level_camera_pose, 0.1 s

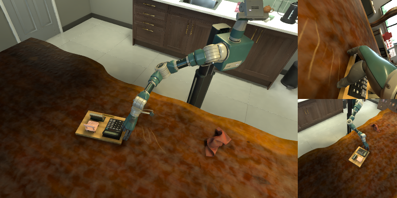R -69 1066 726, -29 95 8, -24 1 -97, 96, tips 15 -12 123, 24 106 124, 6 106 125, -10 40 66, -21 40 59. Base. Camera 1840, 5 71 70, 100 -7 0
R483766432471595508476501403096t500500500i500500500m500500500r500500500l500500500 B500500500

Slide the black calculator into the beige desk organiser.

R478767433t500499500 B500500501
